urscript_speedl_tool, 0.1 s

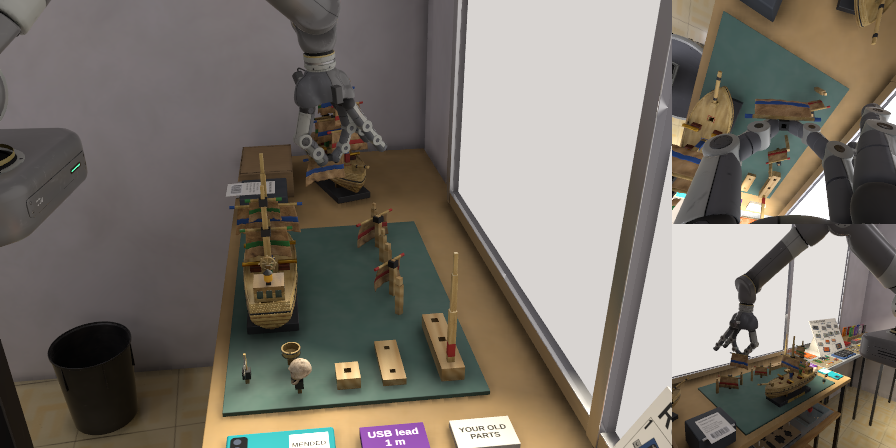R -28 443 1249, 6 100 5, 86 -8 50, 8, tips 0 -18 175, 30 107 171, 0 13 178, -30 105 172. Base. Camera 668, -1 43 90, 100 3 0

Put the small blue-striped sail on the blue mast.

speedl(in_tool([-0.078, -0.162, -0.137, 0.00, 0.00, 0.35]), a=5)
rq_move(255)
set_thumb([0.000, 0.000, 0.000])
set_index([0.000, 0.000, 0.000])
set_middle([0.000, 0.000, 0.000])
set_ring([0.000, 0.000, 0.000])
set_base([0.000, 0.000, 0.00])
